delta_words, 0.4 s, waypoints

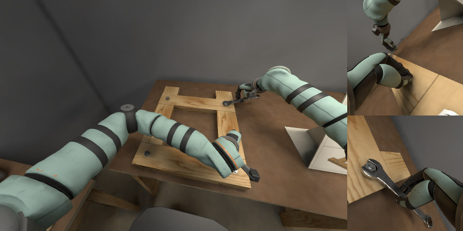R 336 405 474, 7 100 3, -22 -1 98, 13, tips 13 26 104, 18 52 105, 3 52 105. L 210 410 215, 28 95 16, -48 28 -83, 0, tips 13 -39 103, 18 -44 106, 3 -43 103. Base. Camera 459, -3 74 68, 100 4 0

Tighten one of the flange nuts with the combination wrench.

R right 2 down 2 near 14 cw 11 tipleft 1 close 13t501511497i500493498m500495498 L down 10 tipnear 1 open 1t502494497i499509496m500503500
